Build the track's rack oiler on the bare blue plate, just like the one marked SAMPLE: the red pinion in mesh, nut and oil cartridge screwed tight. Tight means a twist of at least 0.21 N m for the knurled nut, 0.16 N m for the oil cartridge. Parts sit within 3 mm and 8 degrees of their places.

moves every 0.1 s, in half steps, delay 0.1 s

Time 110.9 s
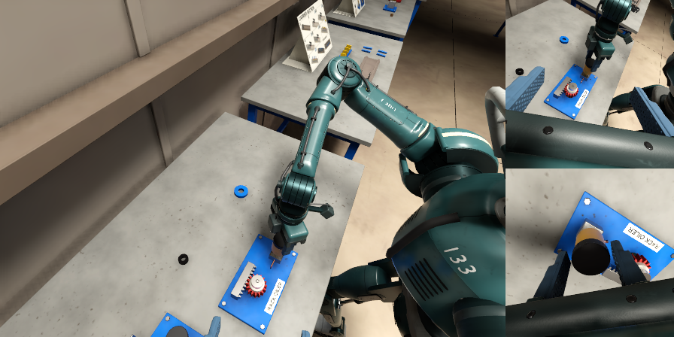C547 R534659330500600500541500409053e560578396 L515603270517545588599491485110e551627189

R500500500500380503500e498518507
R500500500500380503500
R500500500501380502500e498512504
R500502500501380502500
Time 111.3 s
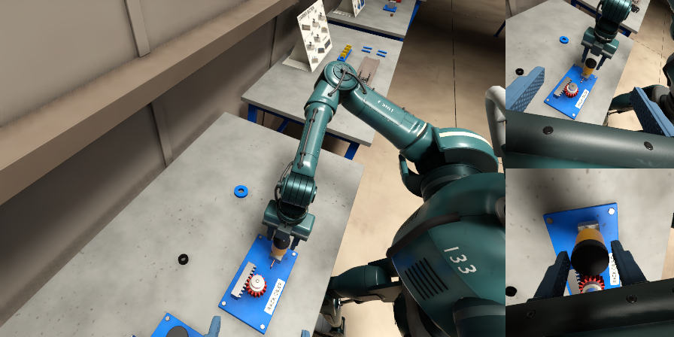C547 R534659330500600500597500474053e560582398 L515603270517545588599491485110e551627189

R500500500500382503500e498512501
R500500500498380501500
R501500502501380502500e499514506
R500500500500380503500
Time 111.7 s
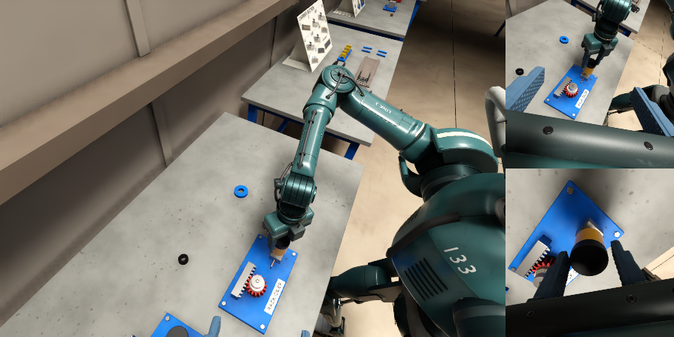C547 R534659330500600500581500558053e560585399 L515603270517545588599491485110e551627189

R500500500500380503500e500508503
R500500500501382502500
R500500500501406502487
R500500500500454500500
